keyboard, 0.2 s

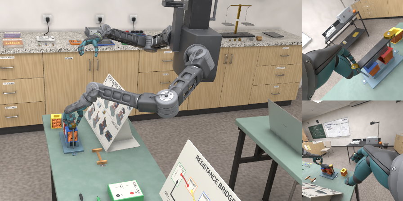R -324 677 2091, 11 69 -72, -89 -25 -38, 69, tips 15 5 124, 21 88 126, 4 89 125, -12 89 122. L -317 866 1543, -3 100 -1, 99 3 10, 17, tips 27 -30 123, 23 -65 126, 4 -58 124, -10 -42 56. Base. Camera 1024, 3 42 91, 100 -8 0

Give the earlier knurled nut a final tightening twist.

R> x1 L> x1 thumb 8 23 7 index 2 -16 4 middle -1 -9 3 ring 0 0 1
